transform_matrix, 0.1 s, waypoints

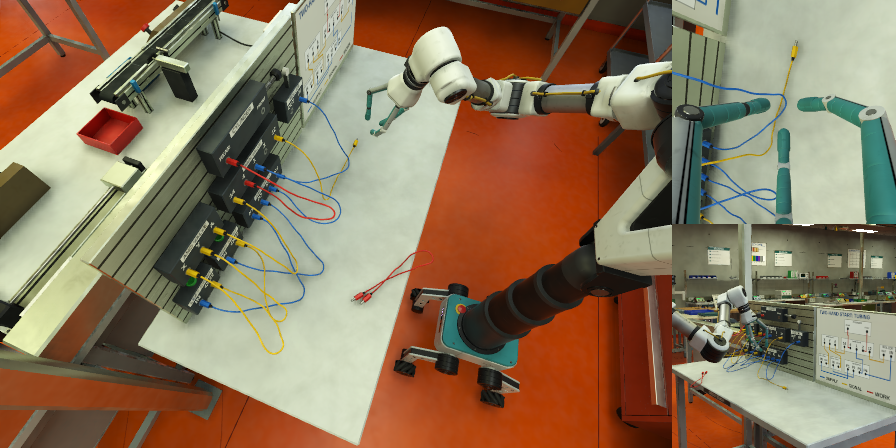R 596 -255 209, 38 -14 -91, -86 32 -41, 35, tips 0 -24 199, 21 12 199, -21 12 199. Base. Camera 489 465 899, 14 -47 -87, -95 -31 2
matrix: -0.352 -0.855 0.380 0.596 -0.936 0.323 -0.141 -0.255 -0.002 -0.406 -0.914 0.209; gripper: 0.035; thumb: 0.000 -0.024 0.199; index: 0.021 0.012 0.199; middle: -0.021 0.012 0.199
base: 0.000 0.000 0.000

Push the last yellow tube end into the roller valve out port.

matrix: -0.351 -0.855 0.381 0.595 -0.936 0.321 -0.142 -0.258 0.000 -0.406 -0.914 0.209; middle: -0.020 0.011 0.199
base: -0.002 -0.043 0.000
